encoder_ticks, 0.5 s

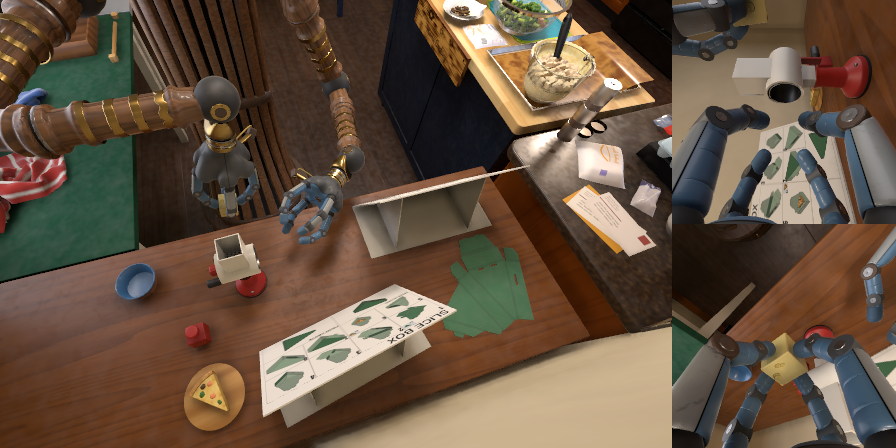R joints 24 91 -92 117 84 -100 90, 564 -30 223, 12 -20 -97, 99 5 11, 39, tips 0 -28 178, 29 0 178, 0 31 178, -29 0 179. L joints -73 -23 68 116 94 -40 -21, 655 116 160, 64 -77 0, -54 -46 -70, 57, tips 0 38 179, 38 0 179, 0 -38 179, -38 0 179. Torso joints 350. Base. Camera 1051 84 927, -44 16 -88, 29 96 3
2326,3084,1003,3383,2998,911,3072,39,0,-28,178,29,0,178,0,31,178,-29,0,179,1216,1781,2821,3363,3114,1598,1809,57,0,38,179,38,0,179,0,-38,179,-38,0,179,350,0,0,2048

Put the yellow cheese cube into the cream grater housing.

2314,3183,1081,3167,3267,905,2813,25,0,-21,175,20,1,174,0,20,174,-18,-1,174,1219,1782,2817,3359,3118,1598,1801,57,0,38,179,38,0,179,0,-38,179,-38,0,179,353,0,0,2048
